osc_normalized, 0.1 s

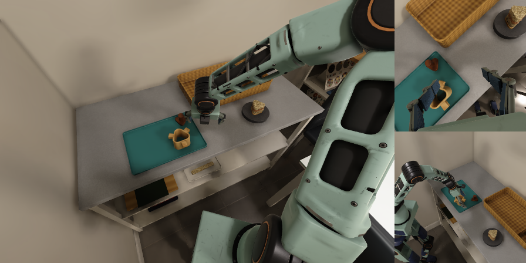R 467 239 135, 42 7 -91, 16 -99 -1, 118. Camera -8 153 695, 58 15 -80, 24 -97 0

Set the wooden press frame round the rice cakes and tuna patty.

[-0.100, 0.105, 0.003, 0.000, 0.000, 0.000, -0.71]
